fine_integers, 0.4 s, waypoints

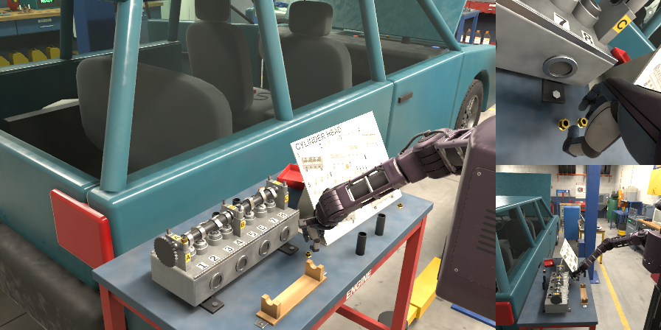R 547 -346 830, 0 1 -100, 81 -59 0, 14, tips 14 21 91, 14 59 91, 5 36 63, -8 33 55, -18 33 50. Base. Camera -13 604 1559, 58 -70 -41, -77 -64 2
54736,-34601,83006,-27920,-14280,-39,1440,1379,2053,9069,1427,5866,9142,524,3641,6252,-821,3336,5510,-1814,3286,5018,0,0,0

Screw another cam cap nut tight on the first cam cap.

54596,-34495,79979,-27858,-14556,-68,1450,1349,2050,9044,1440,5905,9136,525,3642,6262,-822,3336,5514,-1798,3287,4966,1,-4,0
